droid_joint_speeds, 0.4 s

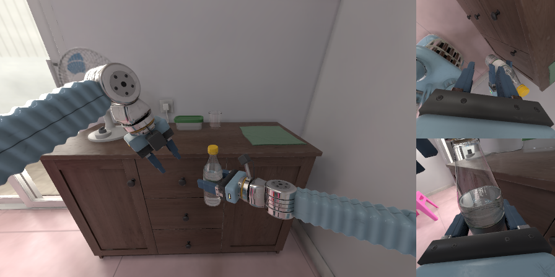R joints -103 -28 -67 131 62 -3 77, 456 -12 776, 59 79 -18, 80 -60 0, 65. L joints 13 3 50 77 -13 90 -106, 411 102 875, 26 -29 -92, 61 -69 39, 45. Torso joints 162. Camera 64 -3 1100, 91 -2 -41, -2 -100 0

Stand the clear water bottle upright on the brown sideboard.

[1.53, 0.77, 1.25, -0.67, -0.52, 0.71, 1.15, 0.42, 0.27, -0.70, -0.84, 0.42, 1.01, -0.39, -1.08, 0.52, 0.000]
